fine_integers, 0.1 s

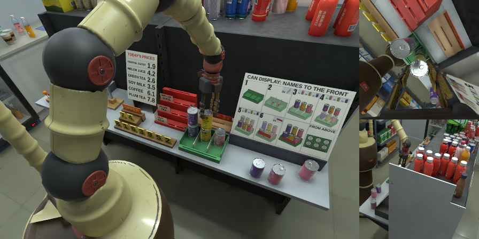R 605 91 1063, -16 -6 -99, 96 -26 -14, 51. Base. Camera 39 -335 1702, 48 54 -69, 70 -71 -6
60456,9121,106253,-24388,-18855,2563,5081,0,0,0

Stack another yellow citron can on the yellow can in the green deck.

60813,9183,106317,-24451,-18905,2197,4479,-1,0,0
